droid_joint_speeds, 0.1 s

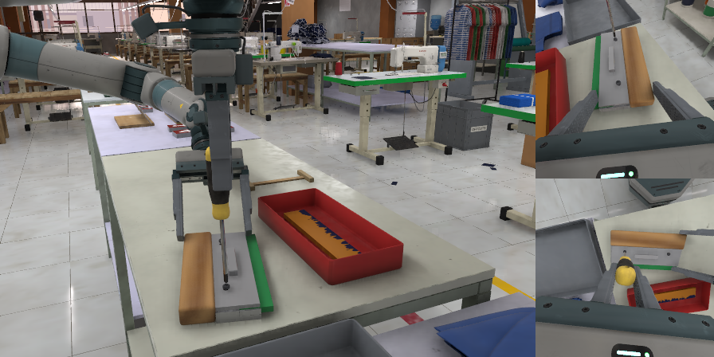R joints 113 64 -105 114 -79 91 66, 523 -380 196, 0 0 -100, 29 96 0, 31. L joints 74 15 -92 91 -77 40 -39, 544 -199 37, -15 -75 -64, -98 20 0, 111. Torso joints 706. Base. Camera 384 -969 389, 31 90 -31, 94 -33 -2

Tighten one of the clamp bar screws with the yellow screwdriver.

[-0.11, 0.01, 0.15, 0.03, -0.02, 0.08, -2.03, 1.00, 0.00, 0.00, 0.00, 0.00, 0.00, 0.00, 0.00, 0.17, 0.000, 0.000, 0.000, 0.00]
